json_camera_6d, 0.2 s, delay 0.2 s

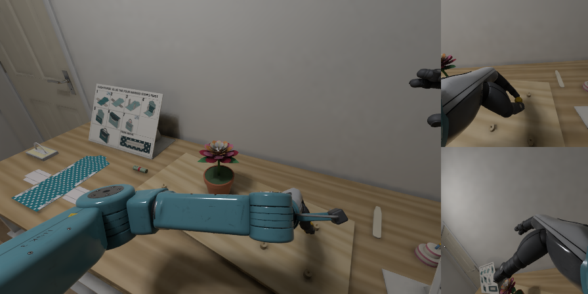R 299 -72 281, -88 -23 41, 45 -67 60, 96, tips 15 -12 123, 21 106 124, 4 106 125. L 206 178 466, 58 70 42, -6 54 -84, 6, tips 15 -31 124, 16 -59 126, 7 -45 63. Base. Camera 550, 0 -84 -54
{"right": {"position": [0.299, -0.072, 0.281], "rotation": [-0.132, -0.710, -0.692, 0.448, -0.665, 0.597], "gripper": 0.096, "thumb": [0.015, -0.012, 0.123], "index": [0.021, 0.106, 0.124], "middle": [0.004, 0.106, 0.125]}, "left": {"position": [0.206, 0.178, 0.466], "rotation": [0.816, -0.458, -0.353, -0.058, 0.542, -0.838], "gripper": 0.006, "thumb": [0.015, -0.031, 0.124], "index": [0.016, -0.059, 0.126], "middle": [0.007, -0.045, 0.063]}, "base": [0.000, 0.000, 0.000]}

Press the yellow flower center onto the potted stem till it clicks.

{"right": {"position": [0.299, -0.072, 0.281], "rotation": [-0.132, -0.710, -0.692, 0.448, -0.665, 0.597], "gripper": 0.096, "thumb": [0.015, -0.012, 0.123], "index": [0.021, 0.106, 0.124], "middle": [0.004, 0.106, 0.125]}, "left": {"position": [0.154, 0.101, 0.486], "rotation": [0.816, -0.460, -0.351, -0.058, 0.538, -0.841], "gripper": 0.000, "thumb": [0.016, -0.044, 0.120], "index": [0.018, -0.046, 0.120], "middle": [0.007, -0.045, 0.063]}, "base": [0.000, 0.000, 0.000]}
